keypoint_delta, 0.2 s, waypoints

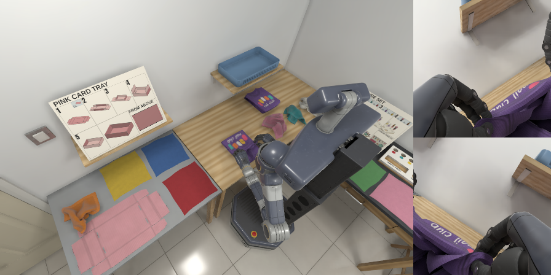R 360 1154 787, -58 73 35, -55 -67 50, 0, tips 16 42 122, 21 57 125, 4 56 125, -12 52 121, -28 54 110. L 241 1154 694, -12 73 67, 28 67 -69, 0, tips 17 -42 122, 21 -58 125, 5 -57 124, -12 -52 121, -28 -55 109. Base. Camera 1225, 2 81 58, 100 -2 0

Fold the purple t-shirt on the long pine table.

R507521489501501499501501499t500508497i500494498m500497499r500501500l500500500 L508521489502504496500498502t500492497i499507498m500502499r500500500l500500500 B500500500
